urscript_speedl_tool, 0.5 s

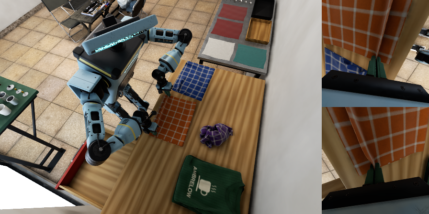R -96 1025 398, 31 94 -13, 87 -34 -35, 2. L 6 1025 709, 32 94 -13, -87 34 35, 2. Base. Camera 1852, -5 86 51, 100 5 0

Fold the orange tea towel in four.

speedl(in_tool([-0.002, -0.008, 0.000, 0.01, 0.00, 0.00]), a=5) # right
rq_move(216) # right
speedl(in_tool([0.000, 0.013, -0.001, -0.01, 0.00, 0.00]), a=5) # left
rq_move(216) # left
set_base([0.000, 0.000, 0.000])
